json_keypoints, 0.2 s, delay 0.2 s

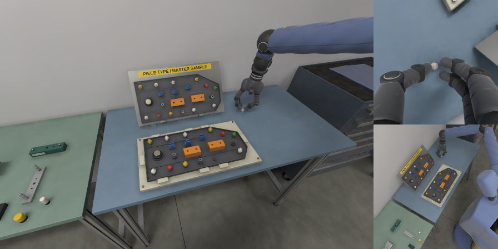R 881 -354 33, 4 8 -100, 45 89 9, 14, tips 0 -19 176, 15 18 178, -15 18 178. Head -2 43. Camera 140 -9 593, 73 -2 -69, -3 -100 0
{"arm": {"points": [876.4, -363.8, 152.1, 873.5, -369.3, 31.0, 889.1, -338.7, 34.2], "thumb": [0.0, -19.1, 176.4], "index": [15.2, 17.9, 177.7], "middle": [-15.2, 17.9, 177.8]}, "head": [-0.026, 0.750]}

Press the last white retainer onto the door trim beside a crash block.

{"arm": {"points": [876.8, -363.9, 134.8, 875.9, -365.4, 14.1, 887.6, -342.5, 16.5], "thumb": [0.0, -15.1, 176.4], "index": [15.2, 13.9, 177.7], "middle": [-15.2, 13.9, 177.8]}}
